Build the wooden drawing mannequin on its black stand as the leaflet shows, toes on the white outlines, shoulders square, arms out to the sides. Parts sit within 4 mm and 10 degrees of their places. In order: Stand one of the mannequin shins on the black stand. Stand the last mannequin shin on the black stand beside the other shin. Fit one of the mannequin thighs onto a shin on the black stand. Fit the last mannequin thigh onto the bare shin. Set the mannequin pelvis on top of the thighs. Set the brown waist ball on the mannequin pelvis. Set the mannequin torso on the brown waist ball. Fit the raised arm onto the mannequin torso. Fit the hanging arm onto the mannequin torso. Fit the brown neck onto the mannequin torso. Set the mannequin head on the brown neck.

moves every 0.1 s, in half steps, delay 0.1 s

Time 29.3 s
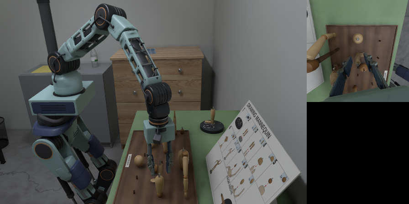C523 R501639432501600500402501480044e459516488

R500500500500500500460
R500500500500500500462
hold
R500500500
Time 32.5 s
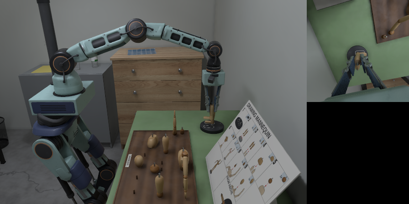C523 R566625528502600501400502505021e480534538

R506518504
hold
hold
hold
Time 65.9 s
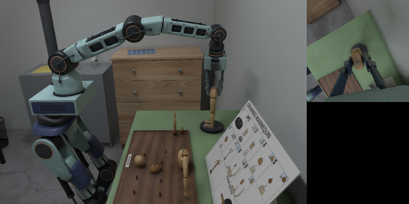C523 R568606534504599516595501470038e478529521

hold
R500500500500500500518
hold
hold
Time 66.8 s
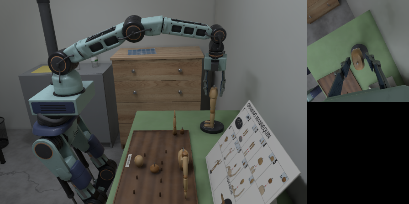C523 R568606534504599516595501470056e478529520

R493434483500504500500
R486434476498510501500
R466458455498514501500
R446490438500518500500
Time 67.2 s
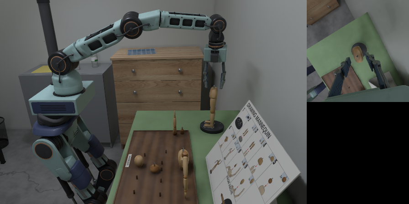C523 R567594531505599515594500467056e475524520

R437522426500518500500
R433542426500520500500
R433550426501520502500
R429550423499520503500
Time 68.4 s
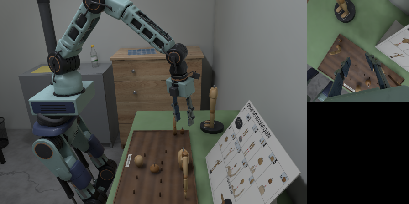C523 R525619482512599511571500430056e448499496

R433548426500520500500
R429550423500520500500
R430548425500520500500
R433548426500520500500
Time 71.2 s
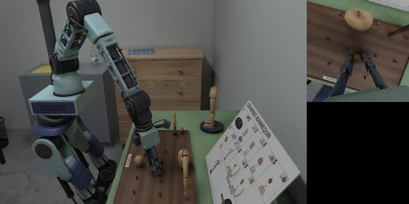C523 R495649447516598507544499410034e440510473

R500476500
R502450504
R513432516500494500500
R528428532501490502500
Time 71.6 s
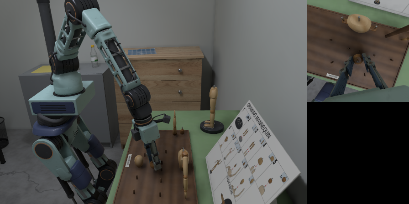C523 R495642448517598507544499410034e439507475

R546434553501486502500
R559448569500486500500
R566454577500486500500
R568454576500486500500
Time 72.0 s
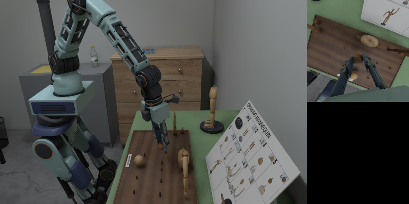C523 R506629460515598509553499415034e439499484

R568452576500484500500
R566452577500486500500
R569452578500486500500
R569452578500486500500
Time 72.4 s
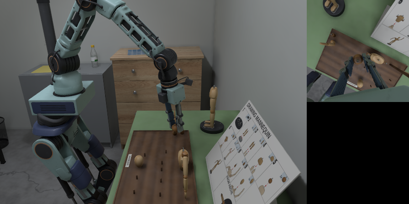C523 R520618477514599510562499421034e444497494

R568454576502484499500
R565454575502486499500
R565454575500486500500
R569452578500486500500
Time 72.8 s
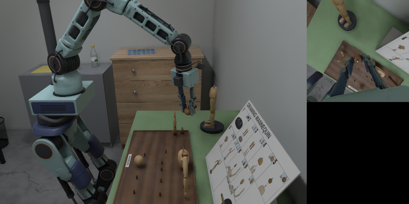C523 R534608494513598512570500429034e449497501

R566452577500486500500
R568452576499486498500
R569452578499486498500
R567454578502486499500
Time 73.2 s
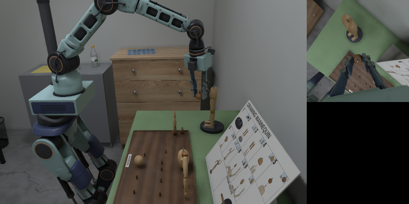C523 R549597511511599513577499437034e456501508

R568452576502486499500
R565454573500486500500
R561462568499486498500
R551476555499490498500
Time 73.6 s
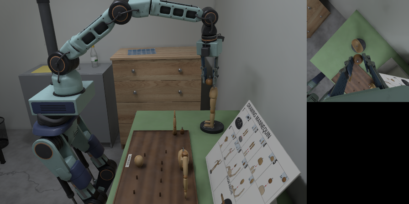C523 R562587527509599514584500446034e467510516

R531500533
R515518515502498499500
R507516506
R503506501
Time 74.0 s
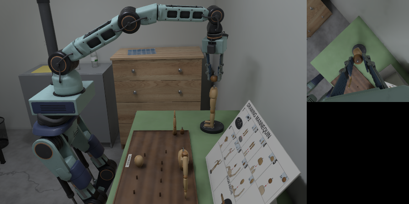C523 R568588534509599514586500449034e474520522

hold
hold
hold
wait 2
R500514500
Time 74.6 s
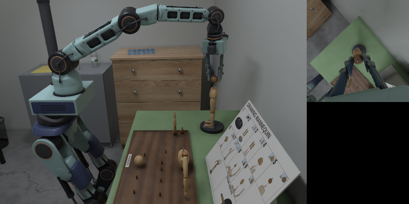C523 R568588534509599515586500449034e474521522

R500526500501500497500
R499526498
R499518498
hold
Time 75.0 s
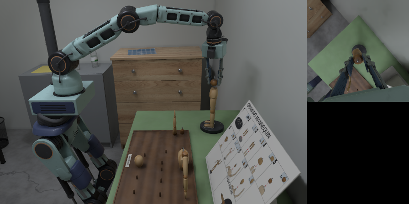C523 R568592534510598515586499449034e473520521

R500504500
hold
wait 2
R500506500
R501510502
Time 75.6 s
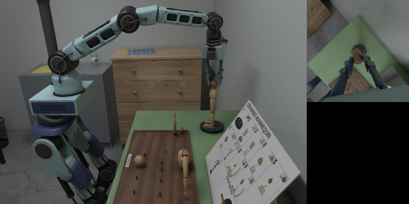C523 R568593534510598515586499449034e473520520

R501514502
R501512502
hold
hold
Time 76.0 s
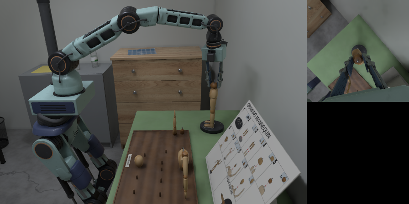C523 R568596534510598515586499449034e474520520

hold
R500500500500500500519
hold
hold
hold
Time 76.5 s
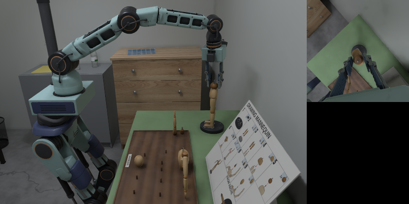C523 R568596534510598515586499449044e474520520

hold
hold
R496476495500502500500
R491456489500506500507
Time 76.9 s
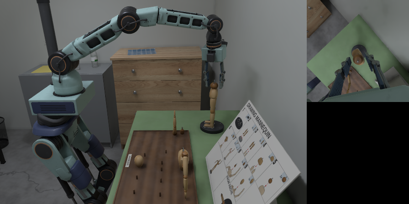C523 R568596534510598515586499449053e474520520

R481462471500512500500
R471486451499520503514
R461516432499526503500
R453538422498530501513
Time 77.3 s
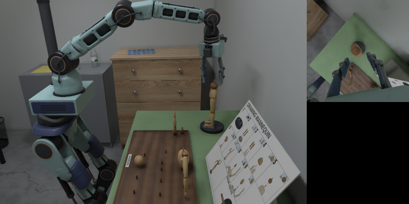C523 R564590526511598513579499439070e469514518

R449548417498532501500
R450550415499532503512
R450550415501532502500
R450548417500532500512
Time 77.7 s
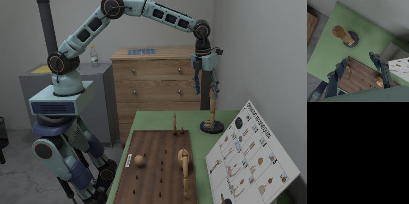C523 R553601508513599510562499422087e461505511

R449548417498532501500
R451548418498532501513
R450550417500532500500
R450550415500532500513
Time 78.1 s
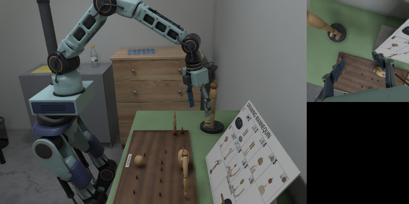C523 R543611490515599506541499409106e457502505

R450548417500532500500
R450550415500532500512e495508476
R450548417500532500500
R452548420499532498510
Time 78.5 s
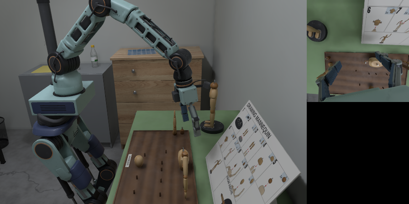C523 R532622471517599503519500402123e454503499

R453544424499530498500
R460538434500524500505
R471528451500518500500
R482520466499514498500
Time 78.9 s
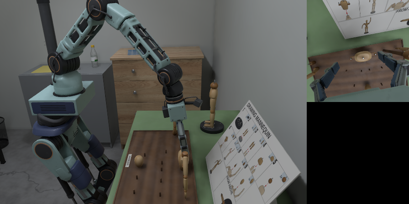C523 R523631455518598500498500400133e453506492

R491510484
hold
hold
hold
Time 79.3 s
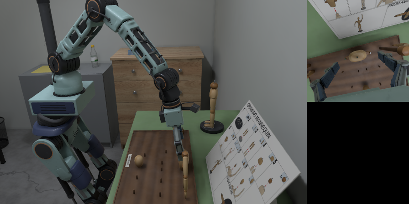C523 R521633452518598499494500400133e453507490

hold
R503516501
R506534500
R509544501
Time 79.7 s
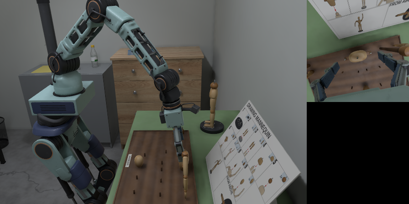C523 R522635452518598499494500400133e453508490

R509542501
R507532501500500500500
R504524500
R502512499
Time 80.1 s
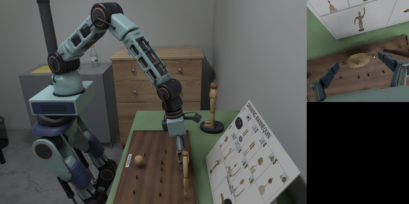C523 R523643452518598499494500400133e457513488

hold
hold
R500500500500500500460
R500500500500500500460
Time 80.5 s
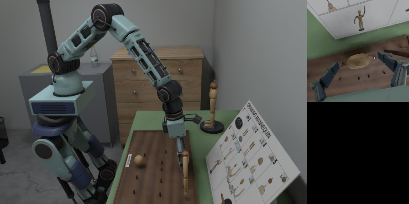C523 R524644452518598499494500400133e457515487

R500500500500500500460
R500500500500500500460
R500500500500500500460
R501500502500500500490
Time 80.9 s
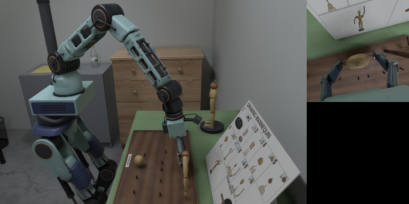C523 R524644452518598499494500400111e457515487

R500500500500500500490
R500500500500500500490
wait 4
R500478500
R502452504
R509428516500502500500
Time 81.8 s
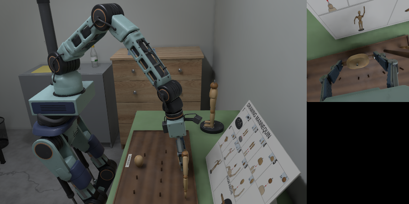C523 R524643452518598498494500400110e457514488

R517422532500504500500
R531428554501506502500
R541436572501506502500
R546440580500506500500
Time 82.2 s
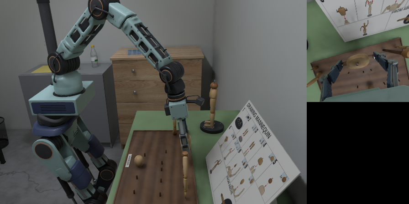C523 R527627459518598498491500400110e454505496

R547440582500506500500
R546440580500506500500
R545442579500506500500
R546440580500506500500
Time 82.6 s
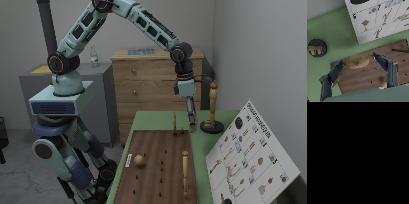C523 R537614477518598497486500401110e455500508

R545440579500506500500
R545442579500506500500
R546442580502506499500
R546440580500504500500
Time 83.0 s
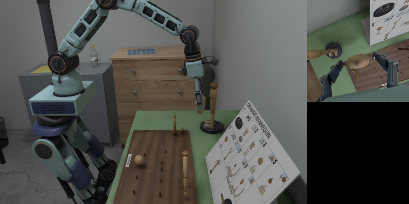C523 R547601495518598496482500402110e456498519

R548440580500504500500
R546442580500506500500
R546440580501506497500
R545442579501506497500
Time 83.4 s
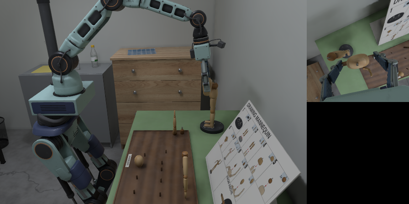C523 R557588512517598496477500403110e459500527

R545442577500506500500
R541454568500504500500
R534468555499504498500
R521494535
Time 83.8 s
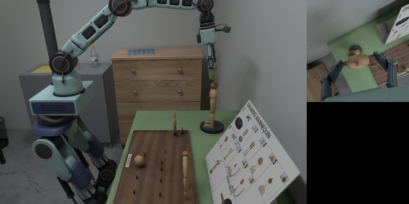C523 R566576529517598495474499404110e465507534

R511514517502500499500
R504516505
hold
hold
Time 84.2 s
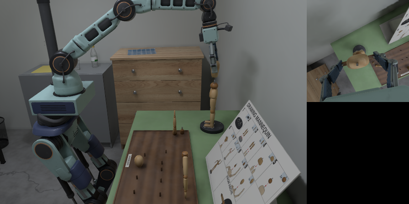C523 R569577534518598495473500404110e468511536

hold
hold
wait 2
R500512500
R500526500499500498500
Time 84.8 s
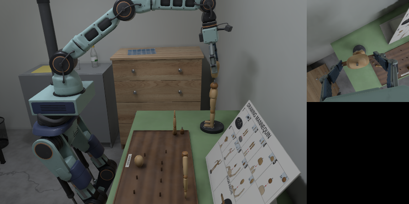C523 R568577534518598495473500404110e468511536

R500528500
R500518500
R500508500
hold
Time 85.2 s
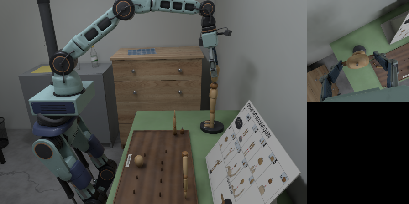C523 R569582534519598495473500404110e468510536

hold
hold
hold
R500506500
R500512500
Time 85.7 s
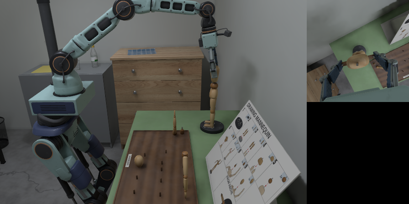C523 R569582534519598495473500404110e468510536

R500514500
R501510502
hold
hold
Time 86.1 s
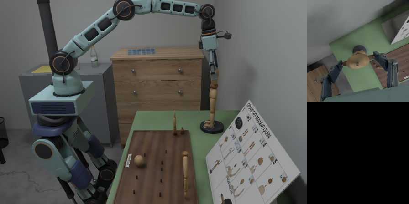C523 R569585534519598495473500404110e468511537

hold
hold
R500500500500500500518
hold
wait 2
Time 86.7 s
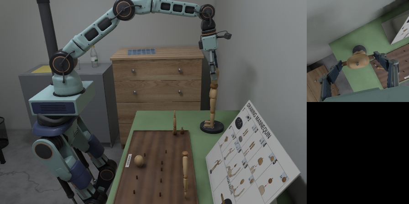C523 R569585534519598495473500404117e468511537

hold
hold
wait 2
R496480500
R490458502500500500495
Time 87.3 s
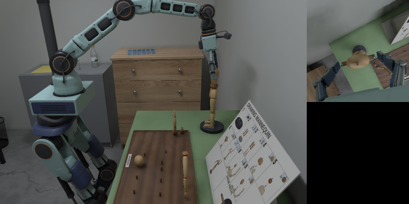C523 R569585534519598495473500404128e468511537

R484444504499506498500
R478450505499512498486
R462482503501518497500
R442518502501522497484
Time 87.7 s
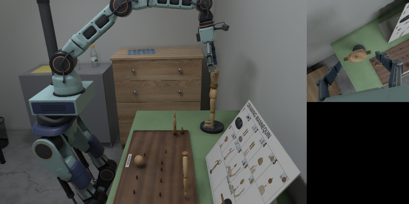C523 R565575535519598494469500405117e464506537

R428544499500528496500
R421558502500532496479
R418564501500534496500
R418566499500534496479
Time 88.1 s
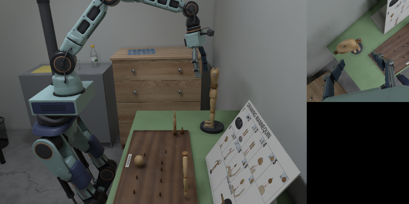C523 R551583535521597491450503413096e451493541

R418568495500536494500
R418568491501536493479
R424568479501536493500
R429568464501540493479
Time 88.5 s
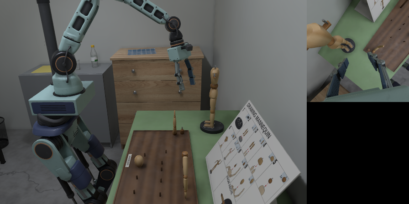C523 R534597534524596486429507430069e441487545

R438564450502544490500
R451562438504546488482
R461572436504544488500
R472580447502538490500
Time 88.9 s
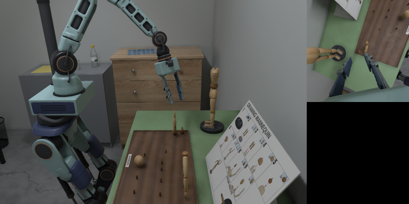C523 R521612523526595480411515456042e439486547

R483580464500522496500
R492574480
R494558492
R498538496
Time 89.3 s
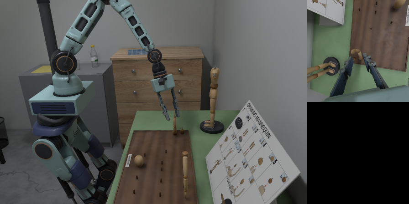C523 R517629515526594476406519472038e449493549

R500516500499500498500
hold
R500500500
hold
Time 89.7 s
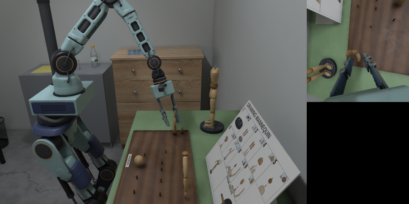C523 R517634514527593476406520472038e452496550

hold
R506522493
R511542489
R512544488
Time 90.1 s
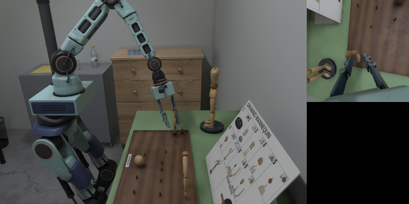C523 R517637513526593476406519472038e453497549

R510532492502500499500
R505516496
hold
hold
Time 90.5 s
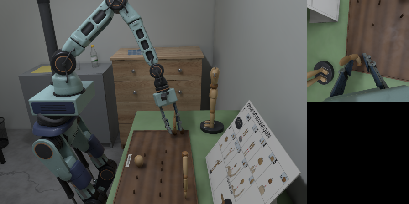C523 R519643512526594477406520473038e459502547

R498500501500500500462
hold
hold
hold
